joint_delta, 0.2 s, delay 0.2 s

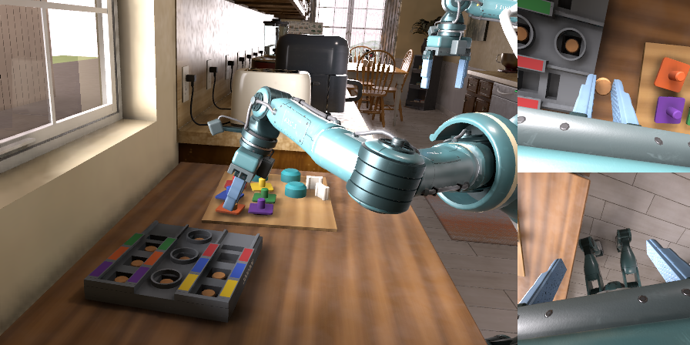R joints 146 12 -116 75 -35 97 -127, 414 -47 298, 0 0 -100, 0 -100 0, 110. L joints 76 117 -66 113 84 -85 53, 268 601 88, 20 28 -94, 82 -57 1, 22. Torso joints 245. Base. Camera -530 900 416, 87 -39 -30, -39 -92 4

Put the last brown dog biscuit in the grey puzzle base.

R500500500499500501500500 L535653440501539550353497 B500500500
